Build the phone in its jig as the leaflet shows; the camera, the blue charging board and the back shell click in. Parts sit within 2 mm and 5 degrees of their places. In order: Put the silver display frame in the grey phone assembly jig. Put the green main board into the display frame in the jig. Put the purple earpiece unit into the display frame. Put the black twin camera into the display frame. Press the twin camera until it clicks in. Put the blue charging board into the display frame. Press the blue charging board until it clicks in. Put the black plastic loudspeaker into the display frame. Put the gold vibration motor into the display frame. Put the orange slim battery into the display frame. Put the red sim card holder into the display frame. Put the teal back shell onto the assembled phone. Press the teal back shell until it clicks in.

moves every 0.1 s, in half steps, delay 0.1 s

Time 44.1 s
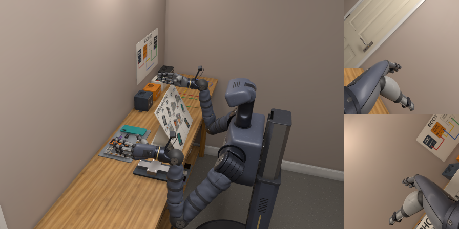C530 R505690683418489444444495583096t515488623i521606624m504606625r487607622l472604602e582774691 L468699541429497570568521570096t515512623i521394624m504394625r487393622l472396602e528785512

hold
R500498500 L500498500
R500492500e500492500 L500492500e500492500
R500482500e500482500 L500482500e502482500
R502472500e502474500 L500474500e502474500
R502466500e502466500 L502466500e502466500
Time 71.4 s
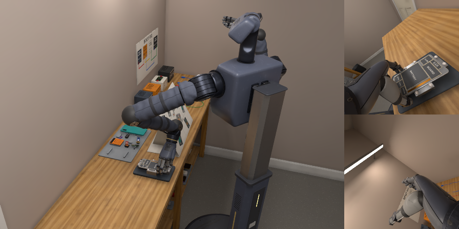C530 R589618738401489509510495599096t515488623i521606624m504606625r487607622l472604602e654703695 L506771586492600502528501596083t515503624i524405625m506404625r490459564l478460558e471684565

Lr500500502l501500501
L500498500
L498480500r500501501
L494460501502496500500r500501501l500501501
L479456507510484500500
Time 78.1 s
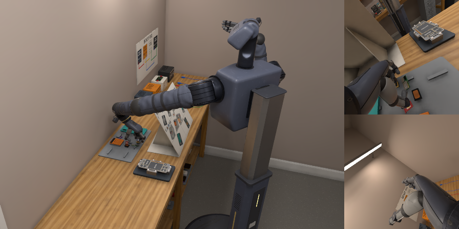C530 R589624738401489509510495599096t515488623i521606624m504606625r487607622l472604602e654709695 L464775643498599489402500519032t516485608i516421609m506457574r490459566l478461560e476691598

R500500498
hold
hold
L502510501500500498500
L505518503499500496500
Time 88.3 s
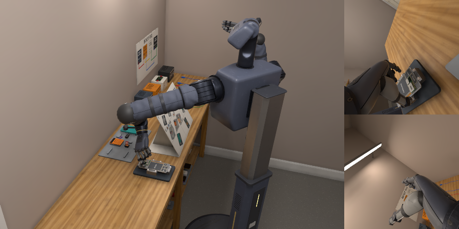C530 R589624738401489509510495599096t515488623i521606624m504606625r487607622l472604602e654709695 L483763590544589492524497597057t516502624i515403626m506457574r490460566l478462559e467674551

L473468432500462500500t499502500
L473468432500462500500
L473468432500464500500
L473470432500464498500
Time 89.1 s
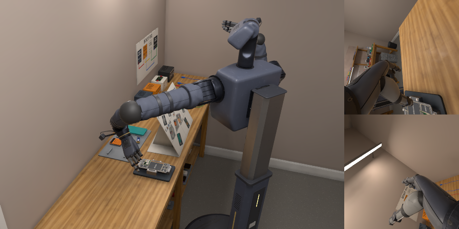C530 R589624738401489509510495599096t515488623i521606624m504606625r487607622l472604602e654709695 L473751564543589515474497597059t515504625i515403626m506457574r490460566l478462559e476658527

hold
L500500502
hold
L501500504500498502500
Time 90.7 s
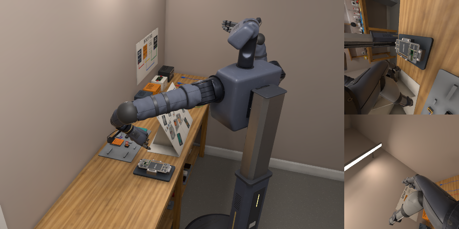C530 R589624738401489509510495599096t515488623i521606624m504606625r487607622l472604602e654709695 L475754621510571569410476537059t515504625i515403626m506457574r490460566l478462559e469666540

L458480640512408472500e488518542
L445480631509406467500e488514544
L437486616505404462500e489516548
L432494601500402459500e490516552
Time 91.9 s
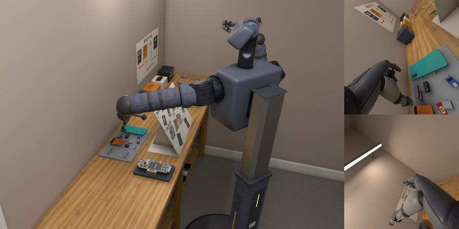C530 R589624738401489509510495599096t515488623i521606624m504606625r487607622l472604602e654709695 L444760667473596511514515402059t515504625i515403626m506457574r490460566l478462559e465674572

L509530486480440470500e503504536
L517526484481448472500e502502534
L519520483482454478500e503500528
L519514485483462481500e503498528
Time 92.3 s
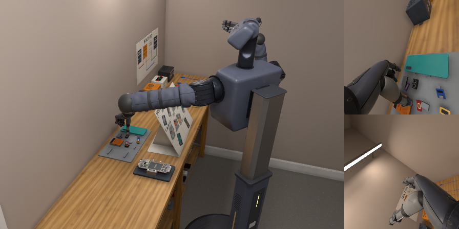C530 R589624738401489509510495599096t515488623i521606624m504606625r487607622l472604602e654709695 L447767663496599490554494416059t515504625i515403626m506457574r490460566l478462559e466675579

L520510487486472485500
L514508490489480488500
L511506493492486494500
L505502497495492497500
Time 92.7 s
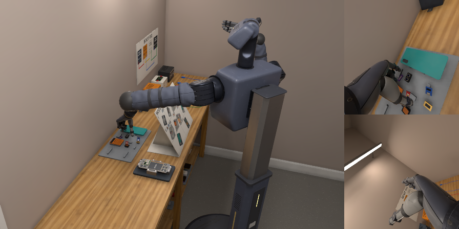C530 R589624738401489509510495599096t515488623i521606624m504606625r487607622l472604602e654709695 L451769660509598481569480430059t515504625i515403626m506457574r490460566l478462559e466675582

hold
hold
hold
hold
L497508497
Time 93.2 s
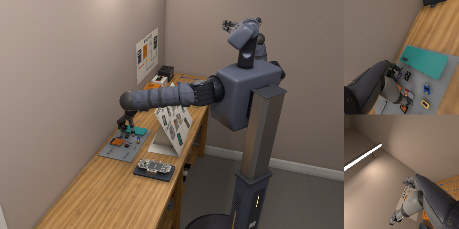C530 R589624738401489509510495599096t515488623i521606624m504606625r487607622l472604602e654709695 L451769659510597480570479432059t515504625i515403626m506457574r490460566l478462559e466675583

L497516495
L497520495502502500500
L500518498
L500516498
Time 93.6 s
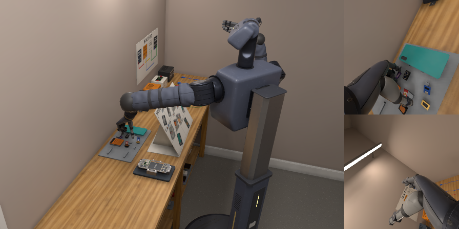C530 R589624738401489509510495599096t515488623i521606624m504606625r487607622l472604602e654709695 L451773658510598481569479431059t515504625i515403626m506457574r490460566l478462559e467677582

L500510500
L497506497
L496502493
L495500489
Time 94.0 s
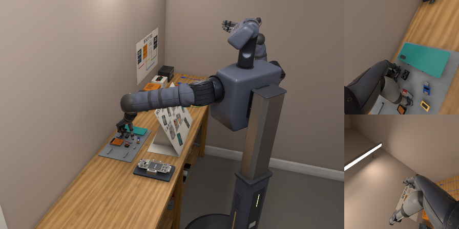C530 R589624738401489509510495599096t515488623i521606624m504606625r487607622l472604602e654709695 L450774658510598481569479431059t515504625i515403626m506457574r490460566l478462559e467678582

L495500489
L495500489
L496498491
L499496496
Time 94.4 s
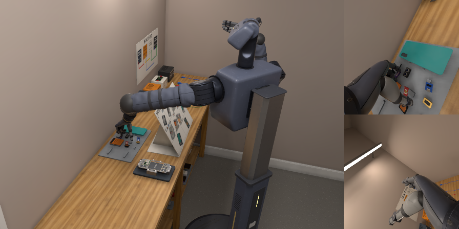C530 R589624738401489509510495599096t515488623i521606624m504606625r487607622l472604602e654709695 L449774656510598481569479431059t515504625i515403626m506457574r490460566l478462559e466678580

L500490502
L500482502
L500476500
L500484500
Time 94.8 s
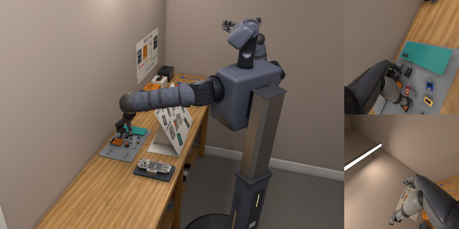C530 R589624738401489509510495599096t515488623i521606624m504606625r487607622l472604602e654709695 L449771656510598481569479431059t515504625i515403626m506457574r490460566l478462559e466676579

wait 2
L500500500
hold
L496496499501496504500t500493500i500507499
L486488501504486507500t500490495i500511493
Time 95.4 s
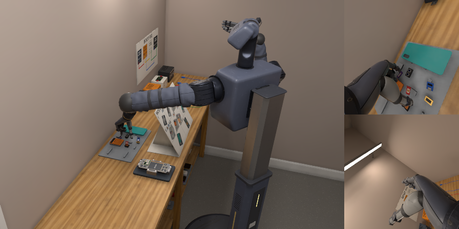C530 R589624738401489509510495599096t515488623i521606624m504606625r487607622l472604602e654709695 L449770656509598481570480432057t515503625i515404626m506457574r490460566l478462559e466676579

L476486502508478508500t500489492i500511491e498494500
L470492503509474510500t500489486i501512483
L468498504509472512500t501489486i501511488
L470504503510470514500t501488490i501510492
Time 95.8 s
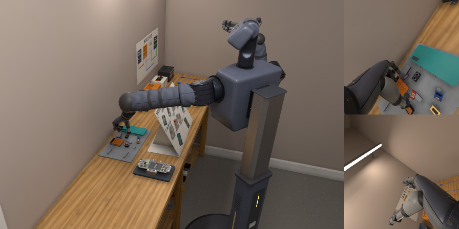C530 R589624738401489509510495599096t515488623i521606624m504606625r487607622l472604602e654709695 L443768657504599488583490445033t516487612i516422610m506457574r490460566l478462559e466676579

L472510503508470515500t501488494i501510498
L478518503508470515500t501492498i501506500
L484524502505476513500t501494499i501506500
L492528500502486508500i500503499
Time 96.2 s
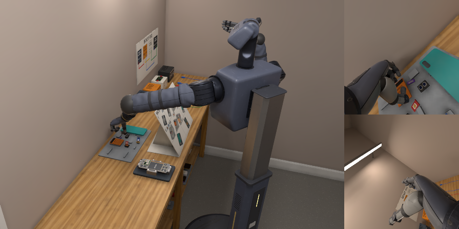C530 R589624738401489509510495599096t515488623i521606624m504606625r487607622l472604602e654709695 L437772658496600494593501463017t517476607i517431608m506457574r490460566l478462559e468681583

L498522499t500491497i502513494m500500498r500500498l501499499
Lt500499500i500502500m500499500r501500500l501499500
Lt500499500m500500501
Lt501494498i501504499m500499500r500500499l500500499
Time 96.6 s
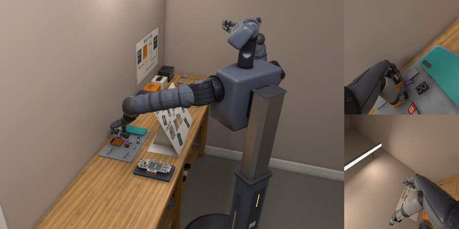C530 R589624738401489509510495599096t515488623i521606624m504606625r487607622l472604602e654709695 L437775658495600494594502465011t517472606i518436607m506456574r491460566l479461559e469683584

L500500500t500500501i499498501m500500501r499500500l500500501
hold
Li499495502r500500501
Lt500502500
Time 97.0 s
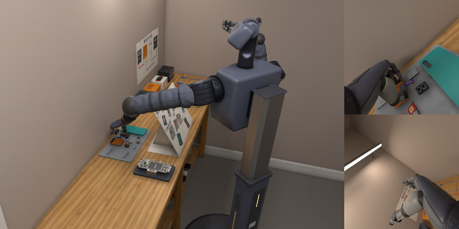C530 R589624738401489509510495599096t515488623i521606624m504606625r487607622l472604602e654709695 L437775658495600494594502465011t517471607i517435608m506456574r490460566l479461560e469683584

hold
hold
L502510501500498500500t500501500i500499500
L504522501502494500500
L504528501
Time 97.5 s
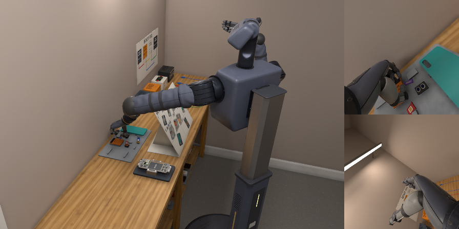C530 R589624738401489509510495599096t515488623i521606624m504606625r487607622l472604602e654709695 L438777658496600494594502467012t517472606i518434608m506456574r490460566l479461560e469684585

L502526501500496502500
L502520501
L500514500
hold
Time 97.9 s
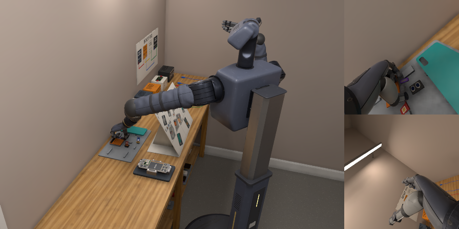C530 R589624738401489509510495599096t515488623i521606624m504606625r487607622l472604602e654709695 L438781658495600494595503469013t517472606i517433608m506456574r490460566l479461560e471687587

hold
hold
Lt500495500i500505500
hold
Li500505500
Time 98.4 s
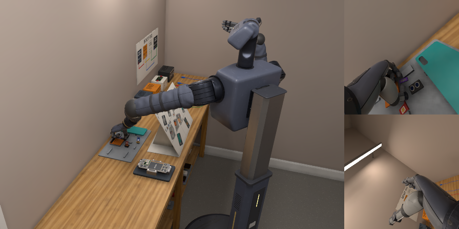C530 R589624738401489509510495599096t515488623i521606624m504606625r487607622l472604602e654709695 L438782658495600494595503469008t517469606i518437608m506456574r490460566l479461560e471687587

Li501505500
Li501505500
Lt501499500i501505500
Lt500498500i500505500
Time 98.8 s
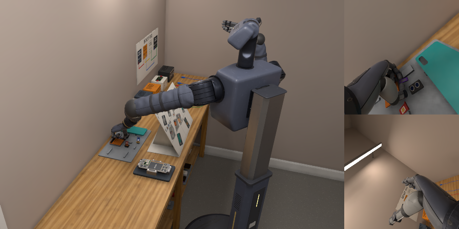C530 R589624738401489509510495599096t515488623i521606624m504606625r487607622l472604602e654709695 L438782658495600494595503469003t517467606i519442608m506456574r490460566l479461560e471687587

Lt500497500i500505500
Lt500496500i501505499
Lt500501500i500501499
Lt501498498i501503497m500500498r500500499l500500499
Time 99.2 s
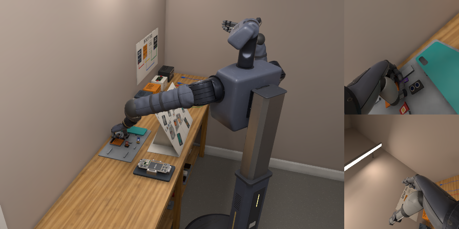C530 R589624738401489509510495599096t515488623i521606624m504606625r487607622l472604602e654709695 L438781658495600494595503469000t517466607i519445609m506456574r490460566l479461560e471687587

Lt501497498i501504497m500500497r500500497l500500497
Li501504498
Lt500496498m500500497r500500497
Lm500500497r500500497l501499498
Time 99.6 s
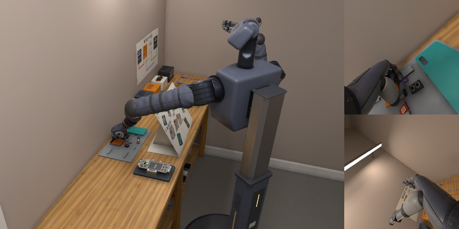C530 R589624738401489509510495599096t515488623i521606624m504606625r487607622l472604602e654709695 L438782658495600494595503469000t518466606i519445608m507456571r490460563l479461557e471687587

Lm500500497l501499498
Lm500500497r500500497l501499498
L502498500m500500497r500500497l500500498
L502496500
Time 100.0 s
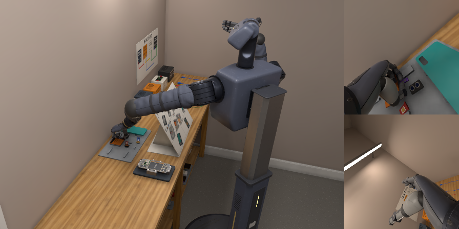C530 R589624738401489509510495599096t515488623i521606624m504606625r487607622l472604602e654709695 L438782658495600494595503469000t518466606i519445608m507456567r490460560l479460555e471687587

L502490500m500500497r500499498l500500498e496488499
L504484499
L504474499
L501462498m500499499r499499499l500499499
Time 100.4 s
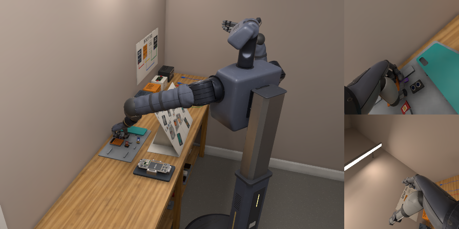C530 R589624738401489509510495599096t515488623i521606624m504606625r487607622l472604602e654709695 L439778658495600494595503469000t518466606i519445608m507456565r490459558l479460553e470685586

L502450489503500497500
L508442473511500493500
L513446450518502489500
L520458429528502487500e487460386
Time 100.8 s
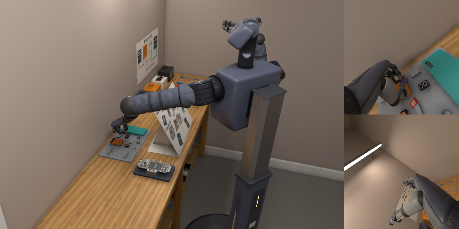C530 R589624738401489509510495599096t515488623i521606624m504606625r487607622l472604602e654709695 L440767653499600502595502468000t518466606i519445608m507455564r490458557l478459552e466678574

L524472414534502486500
L527478409536502487500
L527482409535500494500
L528482411533498502500
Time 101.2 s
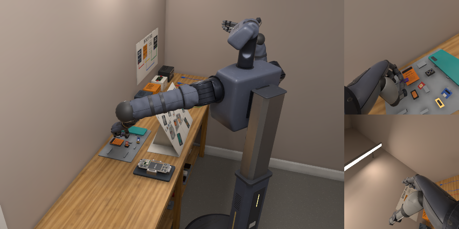C530 R589624738401489509510495599096t515488623i521606624m504606625r487607622l472604602e654709695 L446761635506596527595503468000t518466606i519445608m507455564r490458557l478459552e468671547

L531482416526496512500
L532484427515492521500
L540492435499492521500
L552506436482494511500
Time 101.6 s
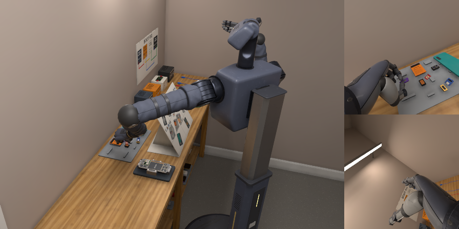C530 R589624738401489509510495599096t515488623i521606624m504606625r487607622l472604602e654709695 L453758618493593537595518473000t518466606i519445608m507455564r490458557l478459552e472666533

L563520437469498499500
L564526439465502492500
L564526441465502490500
L566524441465500492500
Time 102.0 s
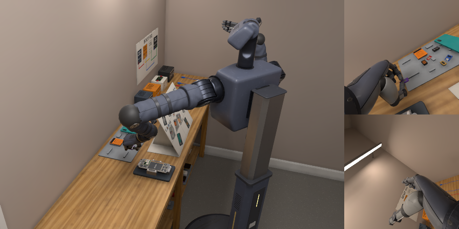C530 R589624738401489509510495599096t515488623i521606624m504606625r487607622l472604602e654709695 L466763604496599514595508470000t518466606i519445608m507455564r490458557l478459552e473665531

L563520446470498495500
L555518454475496500500
L539518466482496502500e495522522
L522522482490496502500e493520522
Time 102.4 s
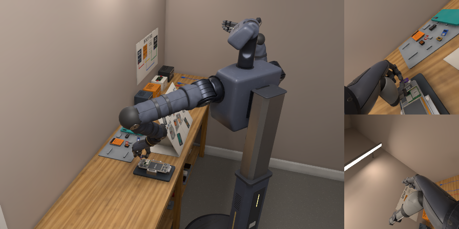C530 R589624738401489509510495599096t515488623i521606624m504606625r487607622l472604602e654709695 L478767593497600496596502472000t518466606i519445608m507455564r490458557l478459552e473669534

L509520494497498503500
hold
hold
hold
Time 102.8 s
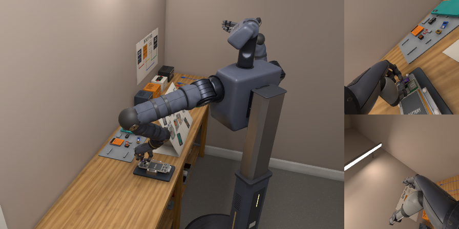C530 R589624738401489509510495599096t515488623i521606624m504606625r487607622l472604602e654709695 L479770592496600494596503473000t518466606i519445608m507455564r490458557l478459552e472671536

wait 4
L500500500
hold
L498506499500490500500
L496512499500478500500
L496512501500480500500
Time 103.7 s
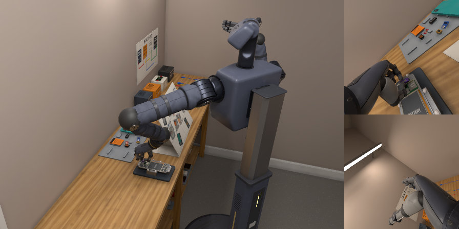C530 R589624738401489509510495599096t515488623i521606624m504606625r487607622l472604602e654709695 L479771592496600494597503477000t518466606i519445608m507455564r490458557l478459552e472673537

L498510500t501497498i500503498
L500506498t500499499i500501499
L500502498t500501500i500499500
Lt500502500i500498500
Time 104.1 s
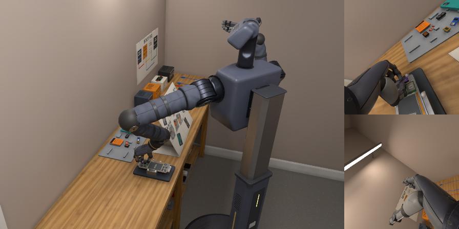C530 R589624738401489509510495599096t515488623i521606624m504606625r487607622l472604602e654709695 L478772592496600494599503484001t518466606i519445608m507455564r490458557l478459552e472674538

Lt500504501i500496500
Lt500502500i500494500m500501503r500500502l500501502
Lt499500500i499496500m500500506l500501504
Lt500499500m500500506r500501506
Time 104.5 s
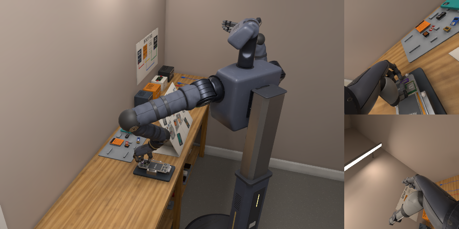C530 R589624738401489509510495599096t515488623i521606624m504606625r487607622l472604602e654709695 L478772592496600494599503484006t518469607i519440608m507456565r490458558l478459553e472674538

Lt500499500m500500506l500500503
Lm500501505r500500504
Lr500500502l500500502
Lr500500502
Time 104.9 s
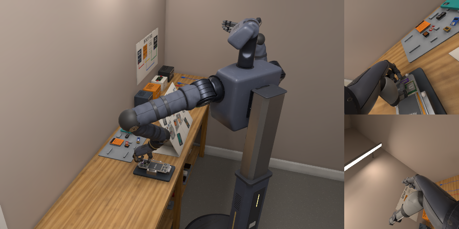C530 R589624738401489509510495599096t515488623i521606624m504606625r487607622l472604602e654709695 L478772592496600494599503484005t518468606i518439608m507457573r490459564l478460557e472674538

hold
L500498500l501500501
L498484500r500501501
L495466503502500500500
L476464518512500499500l500501501
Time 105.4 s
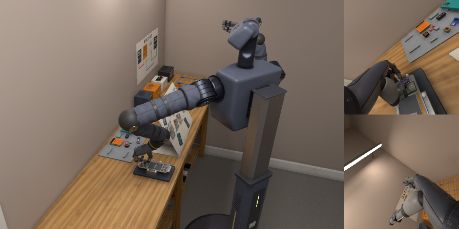C530 R589624738401489509510495599096t515488623i521606624m504606625r487607622l472604602e654709695 L478770592496600494599503484005t518468606i518439608m507457574r490460566l478460559e472672537

L453474536523502501500t500503500i500497500
L436484550529502501500t499507501i499492500
L428490559533502500500t499507500l501500500
L425492563533502502500l501500500
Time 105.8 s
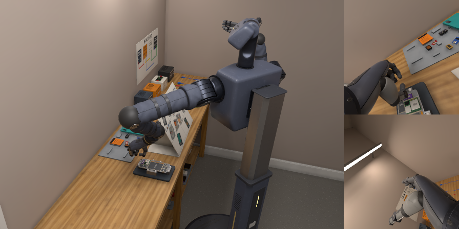C530 R589624738401489509510495599096t515488623i521606624m504606625r487607622l472604602e654709695 L468765602496599511598506484012t517472607i518434608m507457574r490460566l478461559e473668534

L428494567532502507500
L435494573531502511500
L443494580528502512500e487522538
L454496589517502510500e484528551
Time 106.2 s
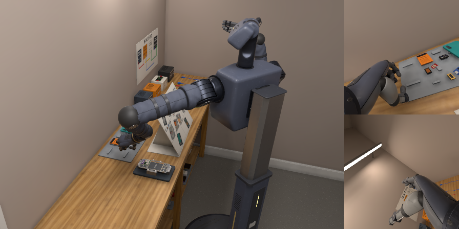C530 R589624738401489509510495599096t515488623i521606624m504606625r487607622l472604602e654709695 L452764617492594534598514484016t517475606i517431608m507457574r490460566l479461559e471671539

L463498595508504506500
L471508593494508493500
L473512591485512481500
L485510590479510480500
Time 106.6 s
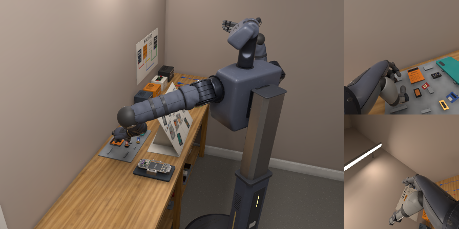C530 R589624738401489509510495599096t515488623i521606624m504606625r487607622l472604602e654709695 L445764637494593536597514480016t517475606i517431608m507457574r490460566l479461559e468677552

L500506593472508488500e487508598
L516508591468506497500e493510615
L526510584466504504500
L528522563471502507500
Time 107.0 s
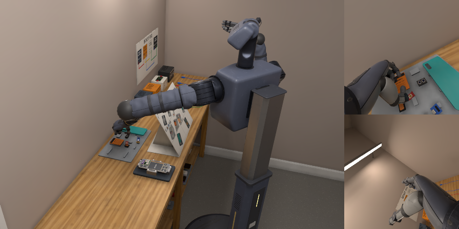C530 R589624738401489509510495599096t515488623i521606624m504606625r487607622l472604602e654709695 L445767656503599516596502473016t517475606i517431608m507457574r490460566l479461559e466679575

L521532542481500509500
L511538518
L503532503499500502500
L500520498
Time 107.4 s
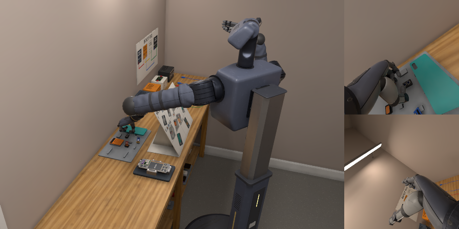C530 R589624738401489509510495599096t515488623i521606624m504606625r487607622l472604602e654709695 L449773663498600504596503473016t517475606i517431608m507457574r490460566l479461559e469684585

L500508500500500500500
hold
hold
hold
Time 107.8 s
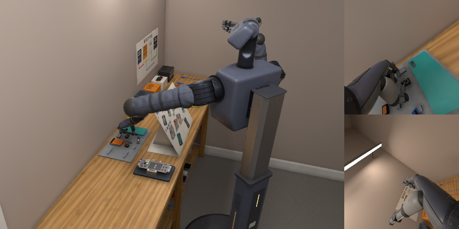C530 R589624738401489509510495599096t515488623i521606624m504606625r487607622l472604602e654709695 L449775663498600504596503473016t517475606i517431608m507457574r490460566l479461559e470685586

hold
hold
hold
hold
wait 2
